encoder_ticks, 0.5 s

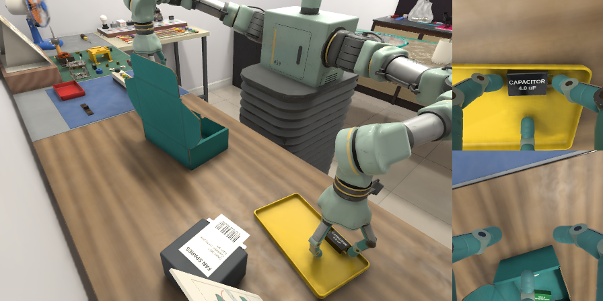R joints 118 43 -112 94 -103 105 56, 514 -259 152, 0 0 -100, -74 67 0, 65, tips 0 -40 143, 35 20 143, -35 21 143. L joints 101 67 -108 85 -119 101 98, 485 500 22, 0 5 -100, -37 93 4, 64, tips 0 40 146, 35 -20 146, -34 -20 147. Torso joints 244. Base. Camera 874 622 512, -50 -63 -60, -79 62 1
3393,2535,776,3120,877,3241,2686,65,0,-40,143,35,20,143,-35,21,143,3198,2810,824,3017,696,3192,3166,64,0,40,146,35,-20,146,-34,-20,147,244,0,0,2048

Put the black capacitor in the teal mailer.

3393,2535,776,3120,877,3241,2686,65,0,-40,142,35,20,143,-35,21,143,3197,2811,824,3018,696,3192,3166,49,0,32,146,29,-17,146,-27,-15,147,244,0,0,2048
